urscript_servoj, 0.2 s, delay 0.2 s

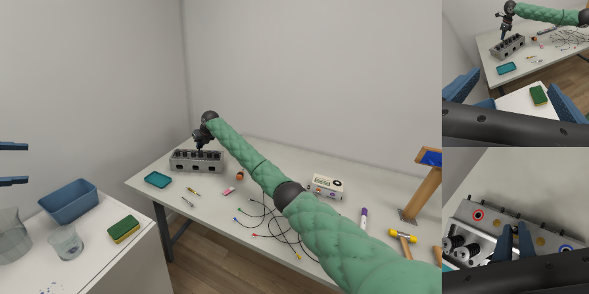R joints 61 13 -39 60 44 -79 12, 1086 -96 91, 39 25 -89, 27 -95 -14, 11. L joints 14 65 5 116 -67 62 -58, 687 417 328, 45 -81 -39, -88 -33 -33, 110. Torso joints 672. Camera 152 -14 635, 84 -18 -51, -21 -98 1
servoj([1.0586, 0.2303, -0.6836, 1.0557, 0.7759, -1.3792, 0.2154]) # right
rq_move(230) # right
servoj([0.2528, 1.1284, 0.0839, 2.0268, -1.1672, 1.0751, -1.0104]) # left
rq_move(0) # left
set_torso([0.672])

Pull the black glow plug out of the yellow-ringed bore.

servoj([1.1246, 0.2257, -0.6841, 1.0230, 0.8026, -1.4151, 0.2087]) # right
rq_move(255) # right
servoj([0.2519, 1.1286, 0.0846, 2.0272, -1.1671, 1.0749, -1.0104]) # left
